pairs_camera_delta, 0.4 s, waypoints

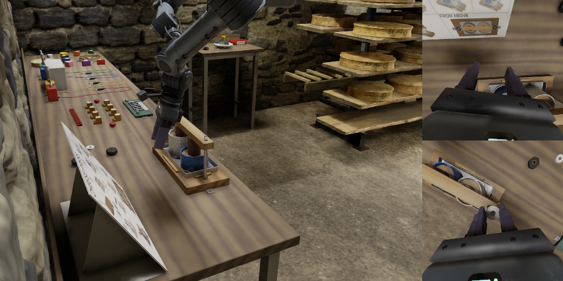R -156 -164 1398, -15 98 14, -90 -19 38, 30. L -164 1 1134, -32 89 31, -25 -40 88, 57. Base. Camera 653, 1 -91 -41

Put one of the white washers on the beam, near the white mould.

R: position x=+15 y=-1 z=+8 rotation rx=+0.5 ry=-1.7 rz=-1.0 grip=-30 | L: position x=+0 y=+0 z=+0 | base forward=+0 left=+0 turn_left=+0.0
